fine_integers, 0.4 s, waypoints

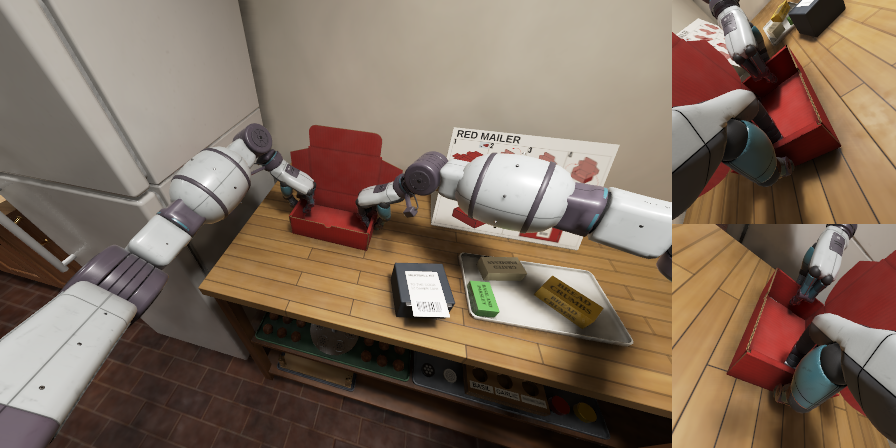R 756 -127 39, 11 -4 -99, 50 87 2, 0, tips 21 41 153, 25 66 152, 9 57 75. L 833 89 41, 12 -3 -99, 19 98 -1, 0, tips 21 -45 153, 25 -68 152, 9 -57 75. Base. Head -2 44. Camera 187 -2 594, 72 -2 -70, -3 -100 0
75590,-12695,3896,7804,29261,-214,0,2105,4134,15295,2525,6623,15223,883,5659,7481,83303,8930,4130,2918,30068,-265,0,2076,-4470,15281,2498,-6818,15182,881,-5672,7529,0,0,0,-287,7762

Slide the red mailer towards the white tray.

74311,-15199,2946,7689,29419,-337,0,2405,6607,14485,2745,5221,14640,884,5634,7817,81879,6690,3430,2724,30189,-199,0,2376,-6870,14381,2698,-5618,14682,878,-5559,7892,16,35,7,-281,7760
